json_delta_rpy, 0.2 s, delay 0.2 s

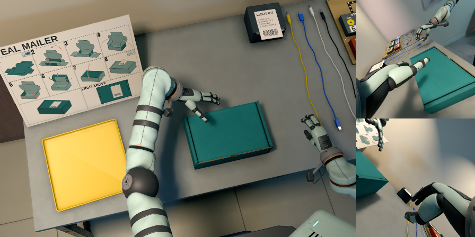R 445 -268 901, 66 6 -74, 74 6 67, 27, tips 13 20 104, 18 60 105, 3 60 105. L 556 66 935, -31 0 -95, -16 99 5, 53, tips 73 -57 75, 22 -118 84, 4 -127 87. Base. Camera 106 216 2143, 34 -8 -94, -23 -97 0

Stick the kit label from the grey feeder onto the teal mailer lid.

{"left": {"grip": 0.00, "thumb": {"thumb_x": -4.0, "thumb_y": 9.1, "thumb_z": 10.8}, "index": {"index_x": -3.5, "index_y": 61.5, "index_z": 11.5}, "middle": {"middle_x": -0.1, "middle_y": 53.3, "middle_z": 17.8}}}
